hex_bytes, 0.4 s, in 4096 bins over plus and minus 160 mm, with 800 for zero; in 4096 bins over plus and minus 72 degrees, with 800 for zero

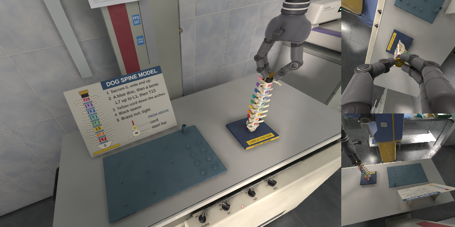R 319 308 517, 0 100 -1, -64 1 76, 12, tips 0 -19 176, 15 14 177, -15 19 177. Base. Camera 616, -6 67 74, 100 9 0

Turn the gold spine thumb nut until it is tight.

800800800800800800E0480075F82880083D8038008DF844800800800
